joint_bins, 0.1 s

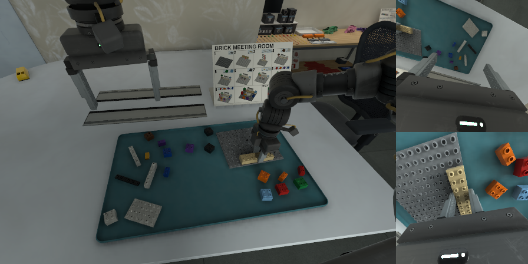R joints 102 46 -121 107 -67 2 62, 488 -351 36, 0 0 -100, -100 5 0, 30. L joints 156 -2 -135 98 -31 59 -165, 454 42 382, 0 0 -100, 0 100 0, 110. Torso joints 933. Base. Camera 128 -20 582, 69 -18 -70, -25 -97 0

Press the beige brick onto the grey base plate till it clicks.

128 128 128 128 128 128 128 98 128 128 128 128 128 128 128 255 128 128 128 128
